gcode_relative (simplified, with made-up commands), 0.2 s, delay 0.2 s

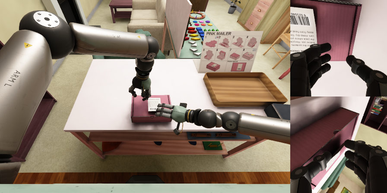R 482 -85 907, 44 75 -49, -14 60 79, 25, tips 0 -23 145, 23 19 146, 0 20 147, -23 19 146. L 571 29 937, 3 13 -99, -3 99 13, 29, tips 0 24 145, 23 -23 147, 0 -23 147, -23 -22 146. Base. Head 0 52. Camera 131 -2 1485, 62 0 -79, 0 -100 0

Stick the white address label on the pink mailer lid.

T1 G91 G1 X0.5 Y0.1 Z-0.4 A0.0 B0.3 C0.0 S24.2
T2 G91 G1 X-0.8 Y-10.2 Z-1.1 A-1.2 B0.0 C0.0 S29.5
